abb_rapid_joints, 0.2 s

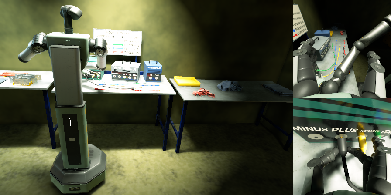R joints 45 2 -71 64 7 -80 147, 688 -4 918, 62 -30 -72, -11 -95 30, 18, tips 0 -17 144, 23 78 146, 0 19 146, -23 84 143. L joints 43 44 -19 111 -66 33 148, 488 63 1319, -5 -99 -15, -100 6 -6, 126, tips 0 76 145, 23 -74 147, 0 -74 147, -23 -74 147. Torso joints 867. Base. Camera -1596 -407 1669, 90 -14 -41, -12 -99 7
T_ROB_R: MoveAbsJ [45.3,2.0,-70.7,64.5,7.0,-80.3,146.6], vmax, fine, tool0;
T_ROB_R: g_MoveTo 17.9;
T_ROB_R: Set_thumb [0.0,-17.1,143.8];
T_ROB_R: Set_index [23.0,77.5,145.6];
T_ROB_R: Set_middle [0.0,18.6,146.1];
T_ROB_R: Set_ring [-23.0,84.5,142.8];
T_ROB_L: MoveAbsJ [43.1,43.9,-18.8,111.4,-66.1,33.2,148.2], vmax, fine, tool0;
T_ROB_L: g_MoveTo 126.1;
T_ROB_L: Set_thumb [0.0,75.7,144.9];
T_ROB_L: Set_index [23.0,-74.1,146.5];
T_ROB_L: Set_middle [0.0,-74.1,146.5];
T_ROB_L: Set_ring [-23.0,-74.1,146.5];
Set_torso [866.7];
Set_base [0.0,0.0,0.0];

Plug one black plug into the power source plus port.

T_ROB_R: MoveAbsJ [45.8,1.0,-69.6,61.7,6.6,-78.8,146.1], vmax, fine, tool0;
T_ROB_R: g_MoveTo 3.1;
T_ROB_R: Set_thumb [0.0,8.0,131.8];
T_ROB_R: Set_index [23.0,77.4,145.6];
T_ROB_R: Set_middle [0.0,-21.7,122.3];
T_ROB_R: Set_ring [-23.0,88.7,139.9];
T_ROB_L: MoveAbsJ [43.3,43.8,-19.0,111.0,-66.2,33.2,148.0], vmax, fine, tool0;
Set_base [-0.1,0.0,0.0];
